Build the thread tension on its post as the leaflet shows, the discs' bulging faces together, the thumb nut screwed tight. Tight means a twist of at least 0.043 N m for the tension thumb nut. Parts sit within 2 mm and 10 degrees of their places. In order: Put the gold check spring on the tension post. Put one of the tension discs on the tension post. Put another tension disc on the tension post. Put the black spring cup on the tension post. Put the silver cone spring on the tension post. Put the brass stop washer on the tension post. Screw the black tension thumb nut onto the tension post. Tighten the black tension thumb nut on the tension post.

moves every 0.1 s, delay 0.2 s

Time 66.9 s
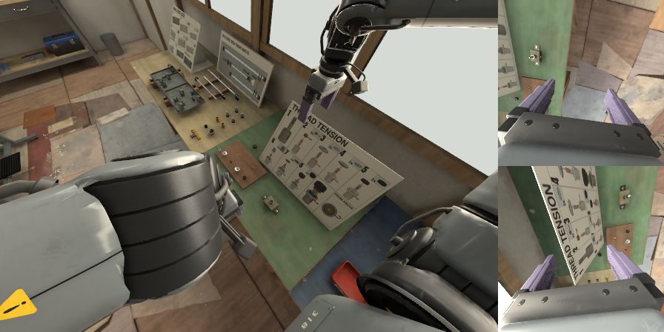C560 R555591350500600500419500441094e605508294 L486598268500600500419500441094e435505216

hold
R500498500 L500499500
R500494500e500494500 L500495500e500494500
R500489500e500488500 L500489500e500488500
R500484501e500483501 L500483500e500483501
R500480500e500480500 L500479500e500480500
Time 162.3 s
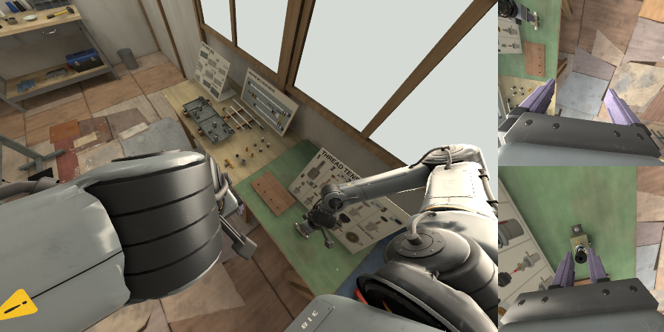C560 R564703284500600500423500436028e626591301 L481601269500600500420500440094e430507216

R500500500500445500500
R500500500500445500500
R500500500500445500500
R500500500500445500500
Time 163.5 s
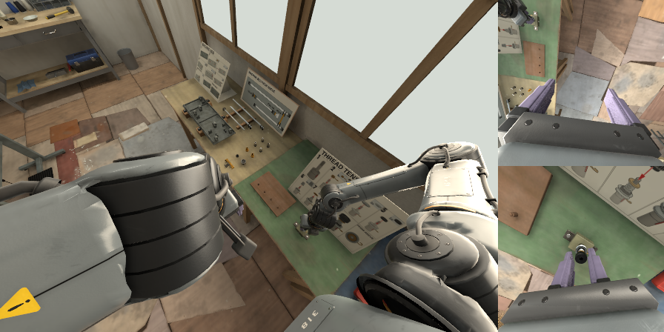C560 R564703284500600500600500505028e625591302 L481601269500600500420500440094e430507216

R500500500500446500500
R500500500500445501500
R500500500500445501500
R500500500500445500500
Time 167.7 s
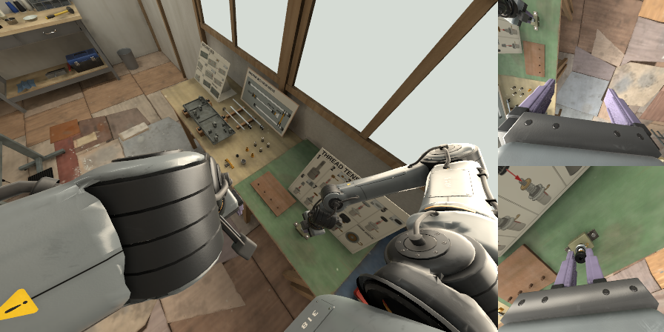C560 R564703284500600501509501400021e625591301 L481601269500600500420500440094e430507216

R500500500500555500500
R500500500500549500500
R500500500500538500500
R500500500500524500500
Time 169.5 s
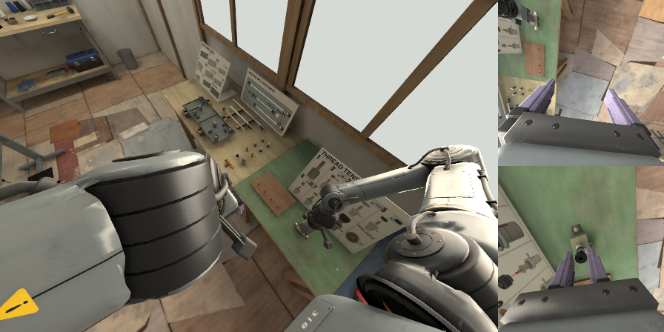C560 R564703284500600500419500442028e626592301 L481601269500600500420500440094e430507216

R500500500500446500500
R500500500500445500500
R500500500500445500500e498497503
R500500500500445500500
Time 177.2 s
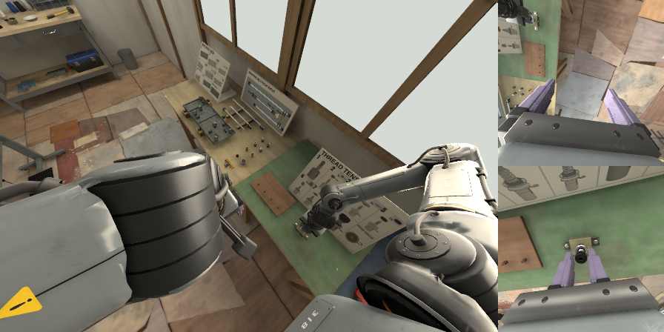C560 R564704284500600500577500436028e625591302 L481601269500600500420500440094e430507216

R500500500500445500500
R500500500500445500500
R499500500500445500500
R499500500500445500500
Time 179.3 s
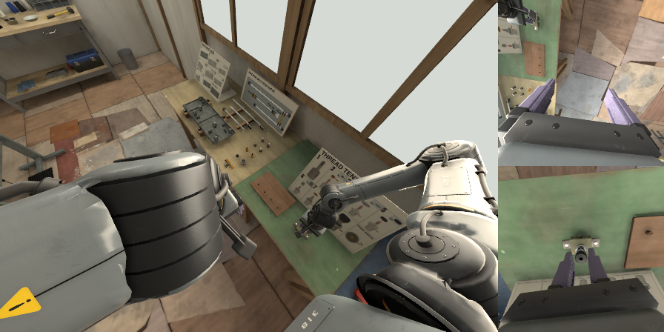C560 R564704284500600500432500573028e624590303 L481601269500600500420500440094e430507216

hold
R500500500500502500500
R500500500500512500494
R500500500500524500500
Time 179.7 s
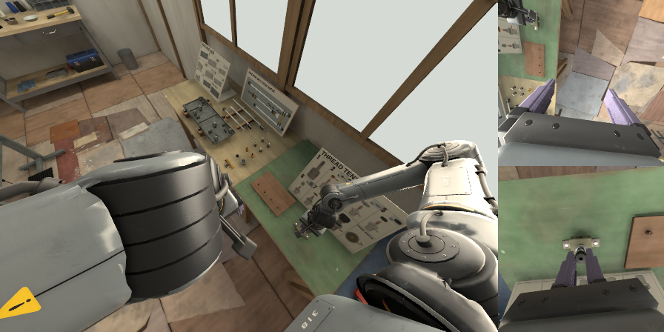C560 R564704284500600500432500573021e624590303 L481601269500600500420500440094e430507216

R500500500500538500500
R500500500500549500500
R500500500500554500500
R500500500500555500500
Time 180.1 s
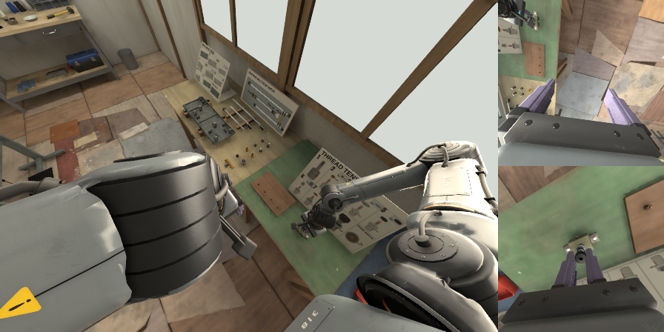C560 R564704284500600500471500596021e624590303 L481601269500600500420500440094e430507216

R500500500500555500500
R500500500500555500500
R500500500500555500500
R500500500500555500500
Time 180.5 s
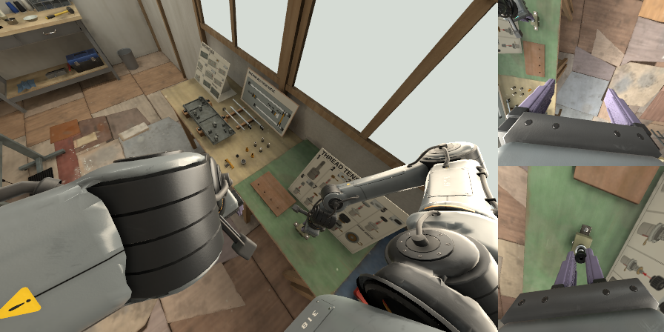C560 R564704284500600500560500580021e625591302 L481601269500600500420500440094e430507216

R500500500500555500500
R500500500500555500500e498500502
R500500500500555500500
R500500500500555500500
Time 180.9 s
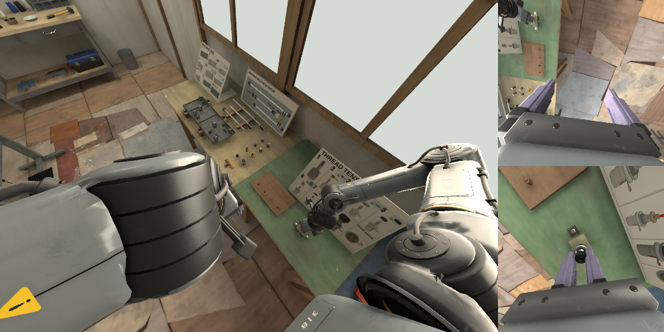C560 R564704284500600500598500520021e625591301 L481601269500600500420500440094e430507216

R500500500500555500500
R500500500500555500500
R500500500500555500500
R500500500500555500500
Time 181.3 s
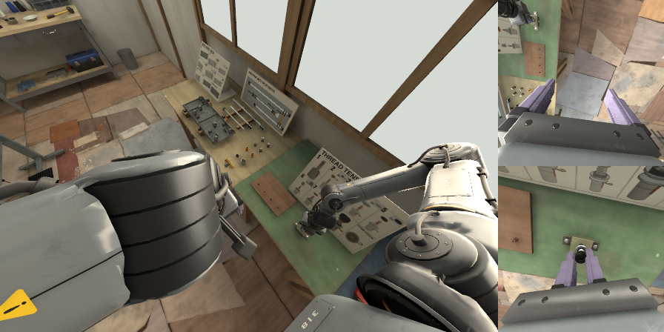C560 R564704284500600501574500432021e625591302 L481601269500600500420500440094e430507216

R500500500500556500500
R500500500500555500500
R500500500500555500500
R500500500500555500500
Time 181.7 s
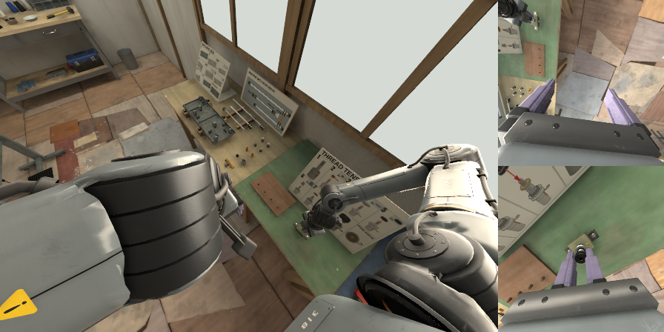C560 R564704284500600500509500400021e625591301 L481601269500600500420500440094e430507216

R500500500500555500500
R500500500500553500500
R500500500500543500500
R500500500500531500500
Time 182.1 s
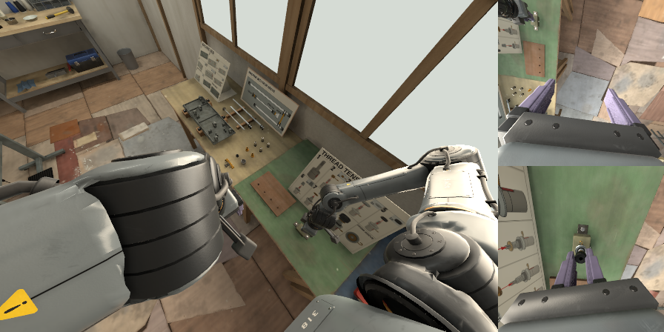C560 R564704284500600500432500426021e626592301 L481601269500600500420500440094e430507216

R500500500500517500500
hold
R500500500500501500500
hold
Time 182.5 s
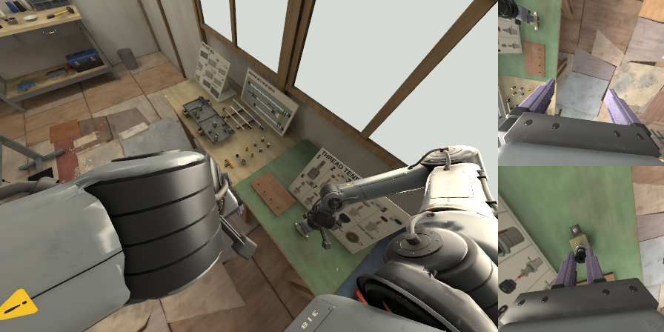C560 R564704284500600500409500458021e626592300 L481601269500600500420500440094e430507216

hold
R500500500500500500510
R500500500500500500507
hold
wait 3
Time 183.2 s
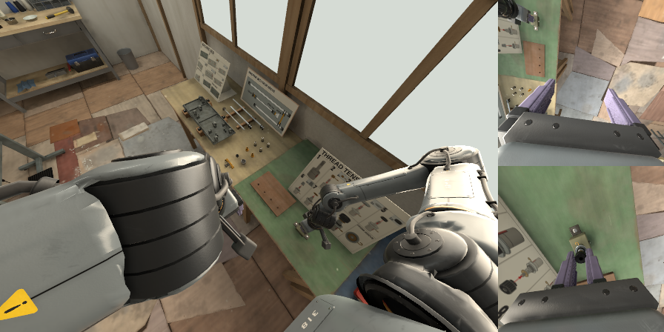C560 R564704284500600500409500458028e626592300 L481601269500600500420500440094e430507216

R500500500500498500500
R500500500500488500500
R500500500500476500500e498497503
R500500500500462500500
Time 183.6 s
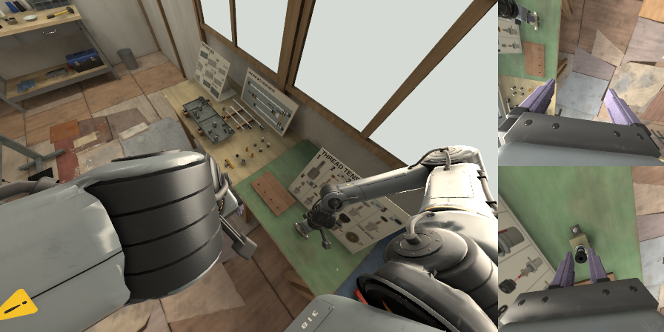C560 R564704284500600500413500451028e626592300 L481601269500600500420500440094e430507216

R500500501500451500500
R500500499500446500500
R500500500500445500500
R500500500500445500500
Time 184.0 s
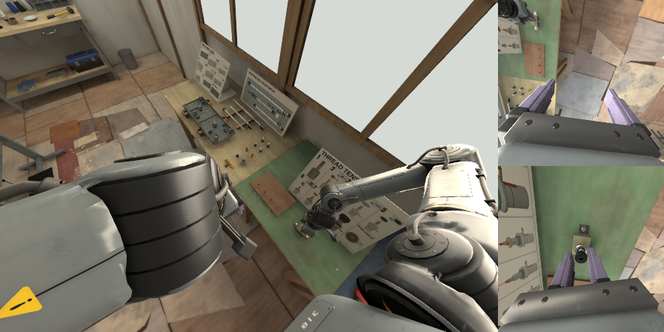C560 R564704284500600500454500411028e625592301 L481602269500600500420500440094e430507216

R500500500500445500500
R500500500500445500500
R500500500500445500500
R500500500500445500500
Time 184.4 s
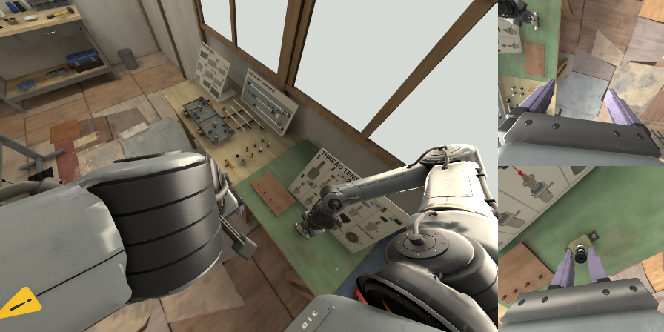C560 R564704284500600500545500410028e625592301 L481601269500600500420500440094e430507216

R500500500500445500500
R500500500500445500500
R500500500500445500500
R500500500500445500500
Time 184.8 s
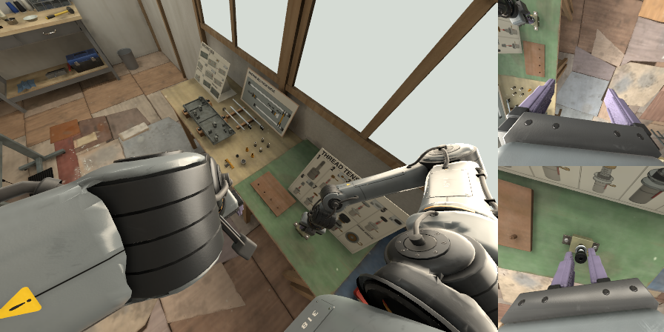C560 R564704284500600500596500473028e625591302 L481601269500600500420500440094e430507216

R500500500500445500500
R500500500500445500500
R500500500500445500500
R500500500500445500500
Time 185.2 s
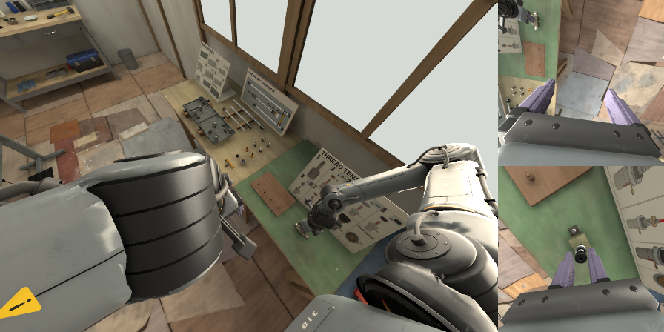C560 R564704284500600500589500545028e625591302 L481601269500600500420500440094e430507216

R500499500500445500500e498497504
R500499500499445500500
R500500501499445500500
R500501500500445500500
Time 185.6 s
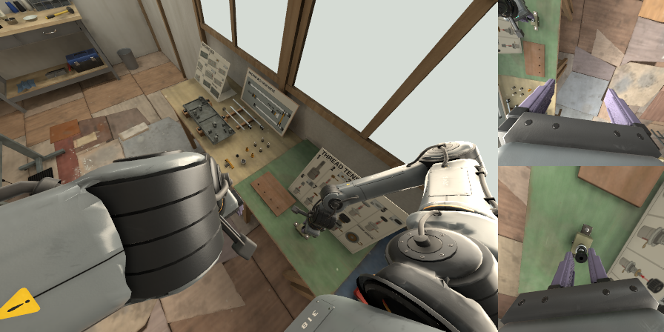C560 R564704284500600500516500599028e624590303 L481601269500600500420500440094e430507216

R500500499500447500500
R500500499500457500500
R500500500500469500500
R500500500500483500500
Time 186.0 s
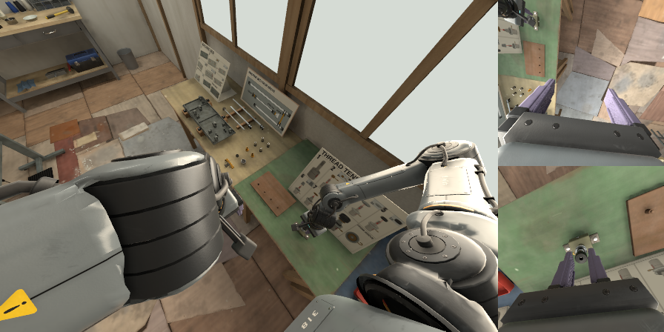C560 R564704284500600500444500583028e624590303 L481601269500600500420500440094e430507216

hold
hold
R500500501500500500487
hold
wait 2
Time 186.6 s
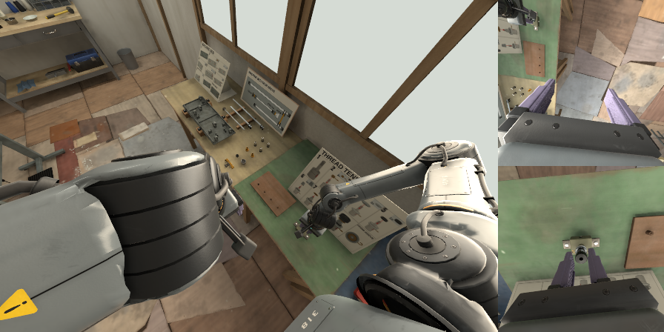C560 R564704284500600500432500573028e624590303 L481601269500600500420500440094e430507216

R500500500
hold
R500500500500502500493
R500500500500512500504
R500500500500524500500
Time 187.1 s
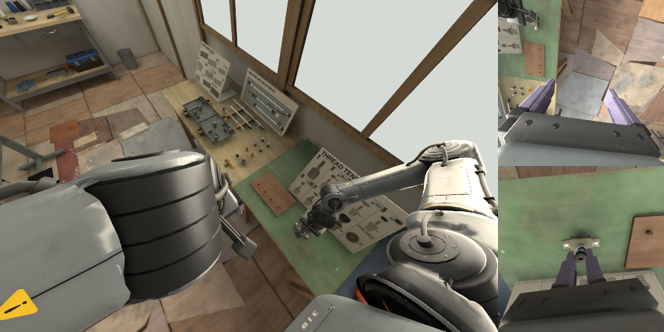C560 R564704284500600500432500573021e624590303 L481601269500600500420500440094e430507216

R500500500500538500500
R500500500500549500500
R500500500500554500500
R500500500500555500500
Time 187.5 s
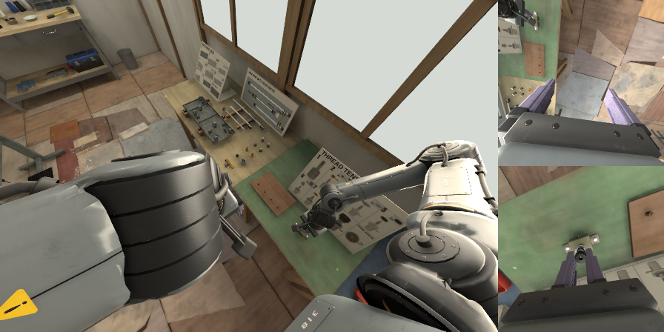C560 R564704284500600500471500596021e624590303 L481601269500600500420500440094e430507216

R500500500500555500500
R500500500500555500500
R500500500500555500500
R500500500500555500500
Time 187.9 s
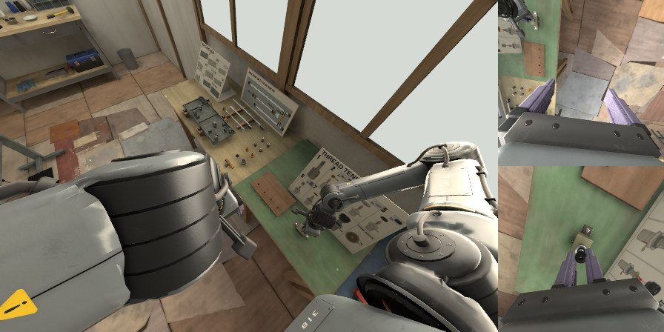C560 R564704284500600500551500586021e625591302 L481601269500600500420500440094e430507216

R500500500500555500500
R500500500500555500500
R500500500500555500500e497499502
R500500500500555500500
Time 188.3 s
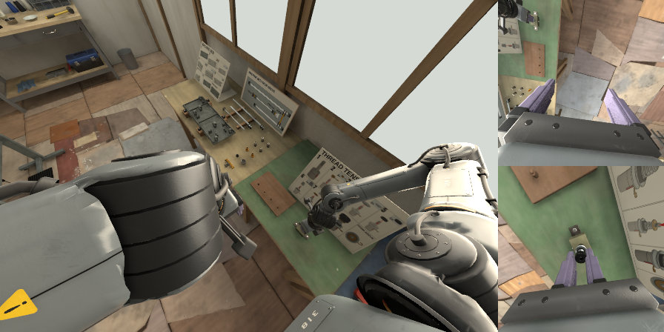C560 R564704284500600500595500530021e625591302 L481601269500600500420500440094e430507216

R500500500500555500500
R500500500500555500500
R500500500500555500500
R500500500500555500500
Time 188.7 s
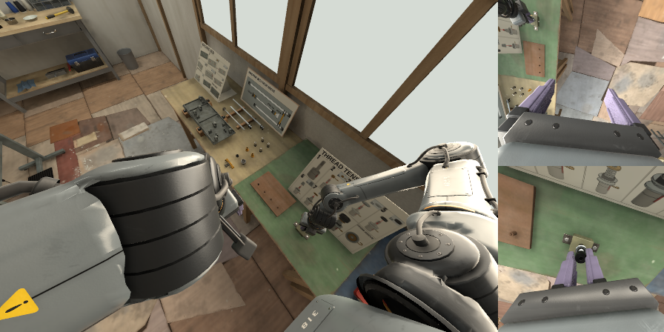C560 R564704284500600500580500440021e625591302 L481601269500600500420500440094e430507216

R500500500500555500500
R500500500500555500500
R500500500500555500500
R500500500500555500500
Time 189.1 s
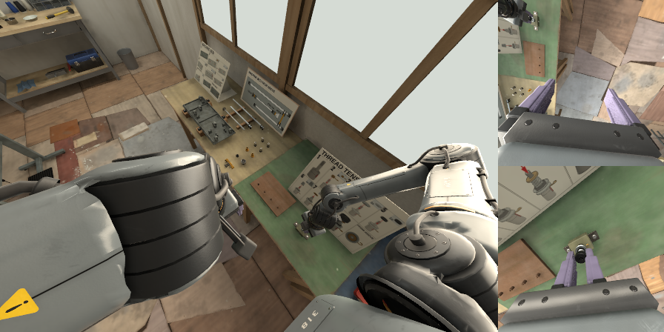C560 R564704284500600500520500402021e625591301 L481601269500600500420500440094e430507216

R500500500500555500500
R500500500500555500500
R500500500500555500500
R500500500500553500500
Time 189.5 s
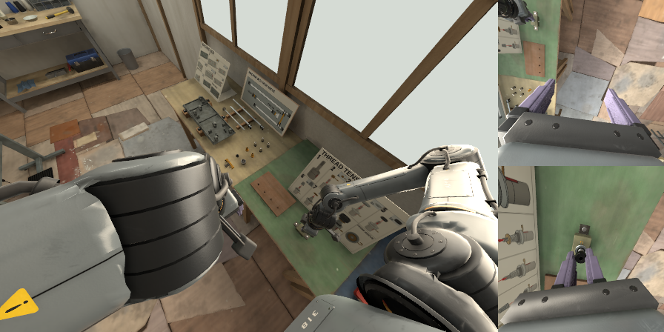C560 R564704284500600500440500420021e626592301 L481601269500600500420500440094e430507216

R500500500500544500500
R500500500500532500500
R500500500500517500500
R500500500500506500500
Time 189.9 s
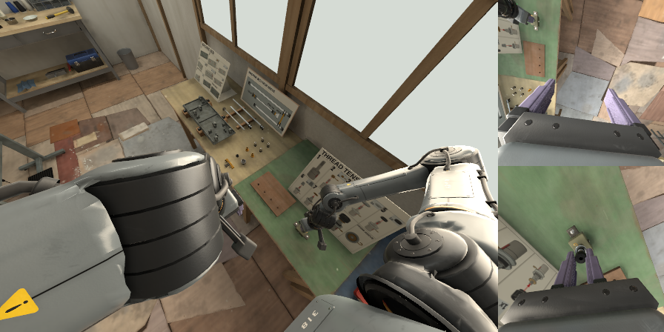C560 R564704284500600500401500483022e626592300 L481601269500600500420500440094e430507216

hold
hold
R500500500500506500500
R500500500500512500500
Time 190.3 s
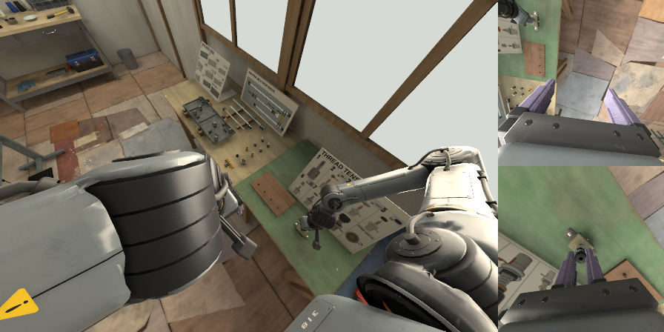C560 R564704284500600500400500498021e626592300 L481601269500600500420500440094e430507216

R500500500500515500500
R500500500500517500500
R499500500500516500500e503504495
R497500499500511501500e506511486
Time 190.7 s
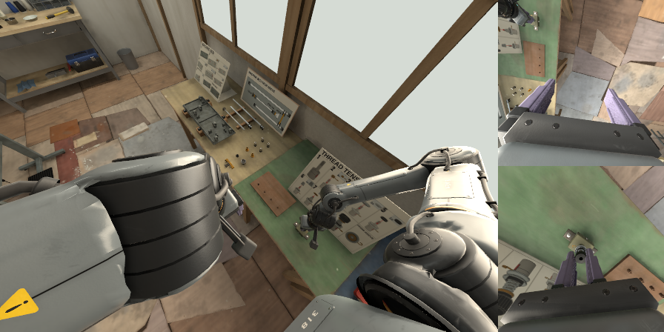C560 R564704284500600500401500516021e626592300 L481601269500600500420500440094e430507216

R497500499500507501500e510514481
R498500499500505501500e510515478
R497500499500505501500e510517476
R498500500500505501500e509518473
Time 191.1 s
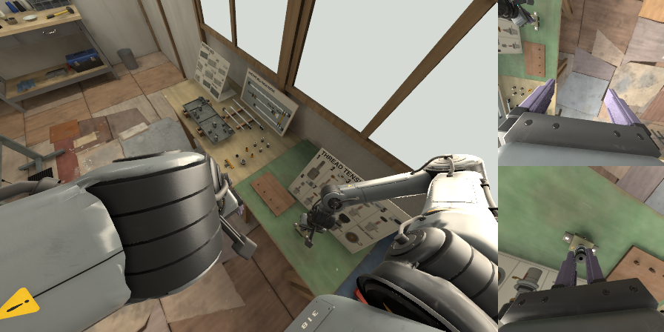C560 R564704284500600500405500530021e629596295 L481601269500600500420500440094e430507216

R500500500500504500500e507515478
Re503508488
R500500501500501500500
hold
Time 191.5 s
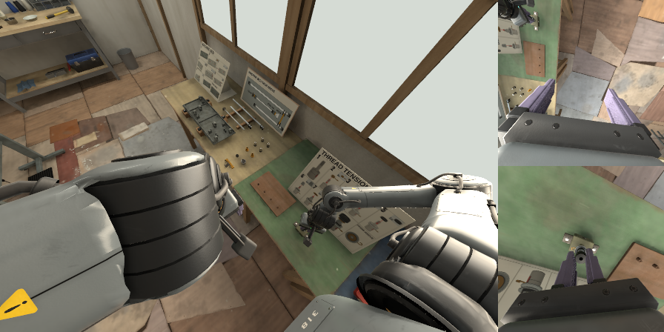C560 R564704284500600500407500536021e633603285 L481601269500600500420500440094e430507216

hold
R500500500500500500511
hold
hold
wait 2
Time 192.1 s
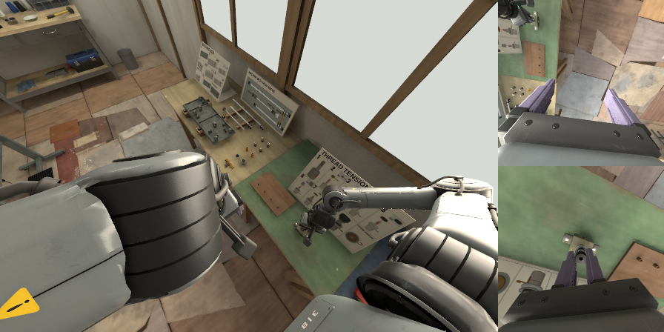C560 R564704284500600500407500536021e633603285 L481601269500600500420500440094e430507216

hold
R499498500500500500518e501503496
R499494500e503508487
R500487500500499500500e505516474
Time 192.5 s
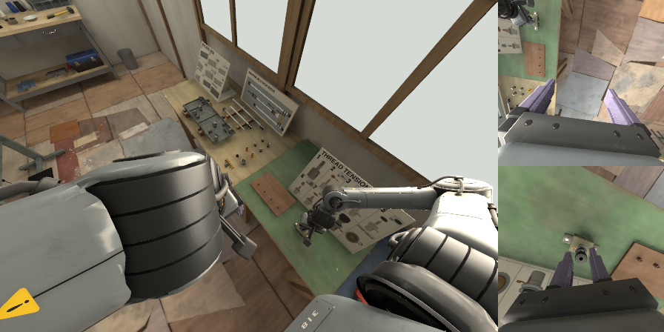C560 R564704284500600500407500536032e633603284 L481601269500600500420500440094e430507216

R500479501500497500500e503530458
R502475506500493500500e499529465
R504477514500488499500e499504499
R505481522500484499500e501478528
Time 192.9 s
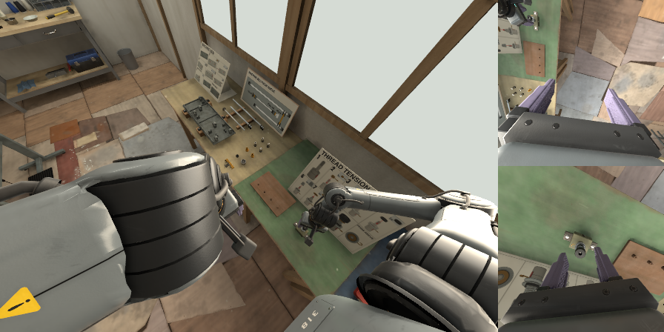C560 R563697285499600500406500533050e634613270 L481601269500600500420500440094e430507216

R504483525500482499500e503465538
R503485524500483500500e501460537
R503485524500483500500e499456535
R504486523500484500500e497456530
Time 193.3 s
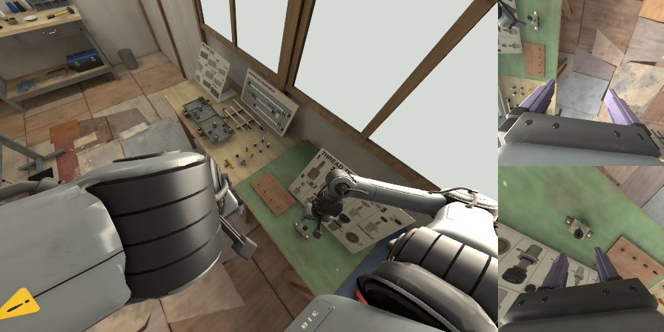C560 R565689292500600500401500513050e635605280 L481601269500600500420500440094e430507216

R503488520500487500500e497464522
R501491515500491500500e497477514
R500494510e499489506
R501497505500499500500
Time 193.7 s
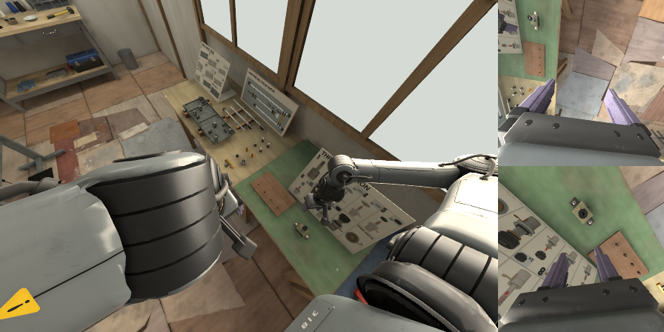C560 R567683302501600500401501489050e634587293 L481601269500600500420500440094e430507216

R501499502
hold
hold
hold
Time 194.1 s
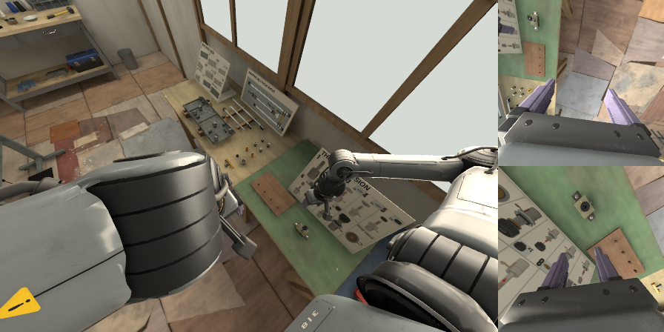C560 R567682305501600500401501486050e633584294 L481601269500600500420500440094e430507216

hold
hold
hold
hold
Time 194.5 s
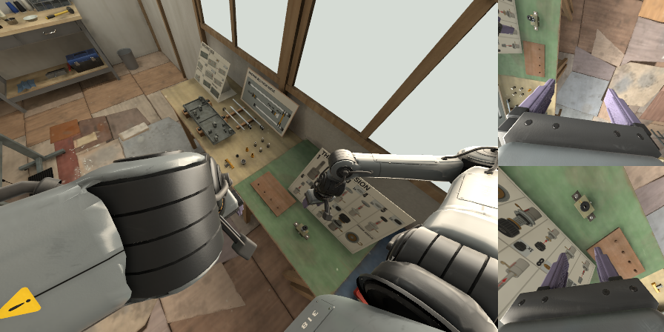C560 R567682305501600500401501486050e633584294 L481601269500600500420500440094e430507216

hold
hold
